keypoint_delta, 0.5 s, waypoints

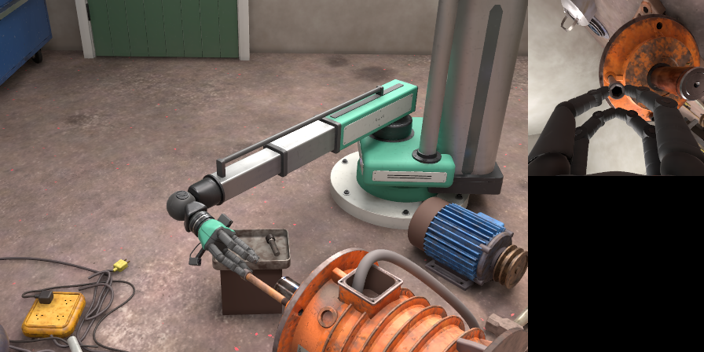R -42 887 1097, 67 19 -72, 45 67 59, 15, tips 18 -14 145, 18 17 146, -18 4 143, -18 -6 143. Camera 1184, 0 51 86, 100 1 0

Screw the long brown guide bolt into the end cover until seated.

R500500497491500493508499509t500495500i500506501m500505501r500495501
